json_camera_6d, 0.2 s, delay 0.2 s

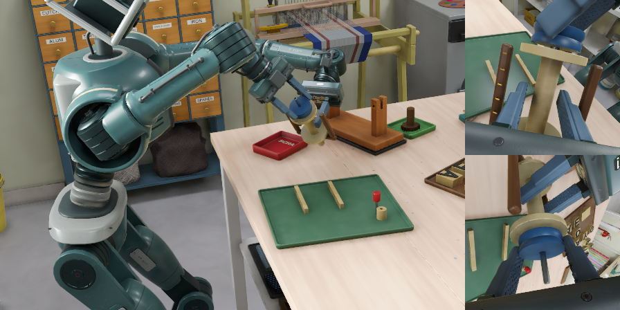R 164 -122 1765, 73 62 27, 60 -78 18, 51. L 195 -86 1827, -38 78 -50, -87 -12 48, 39. Base. Camera 854, -8 -90 -42
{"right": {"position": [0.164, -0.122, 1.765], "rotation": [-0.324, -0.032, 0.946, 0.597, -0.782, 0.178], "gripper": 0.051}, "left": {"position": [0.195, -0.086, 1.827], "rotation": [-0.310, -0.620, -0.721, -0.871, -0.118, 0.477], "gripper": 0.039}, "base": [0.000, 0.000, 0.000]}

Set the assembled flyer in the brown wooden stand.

{"right": {"position": [0.164, -0.122, 1.765], "rotation": [-0.323, -0.035, 0.946, 0.595, -0.785, 0.174], "gripper": 0.039}, "left": {"position": [0.194, -0.086, 1.826], "rotation": [-0.311, -0.620, -0.721, -0.871, -0.118, 0.477], "gripper": 0.010}, "base": [0.000, 0.000, 0.000]}
